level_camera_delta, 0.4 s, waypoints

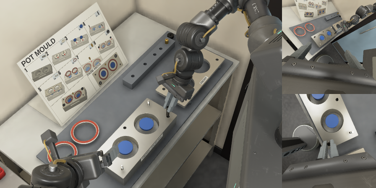R 84 1057 795, -28 93 -22, -63 0 78, 10. L -128 767 438, 23 66 72, 95 -32 0, 110. Base. Camera 2001, -1 78 63, 100 1 0

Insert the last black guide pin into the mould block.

R501509501500500500490 L500500500 B500500500
